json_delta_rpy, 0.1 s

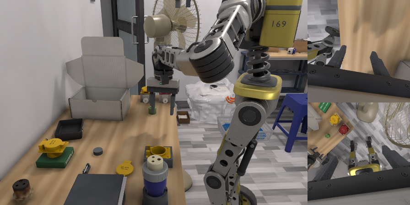R 340 -30 434, 0 0 -100, 0 -100 0, 110. L 254 339 76, -4 12 -99, 96 27 0, 60. Base. Camera -103 1046 449, 45 -80 -39, -87 -48 0

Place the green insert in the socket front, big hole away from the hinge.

{"left": {"position": {"x": 13.7, "y": -12.8, "z": -0.1}, "rotation": {"roll": 0.5, "pitch": 0.1, "yaw": -8.9}}}
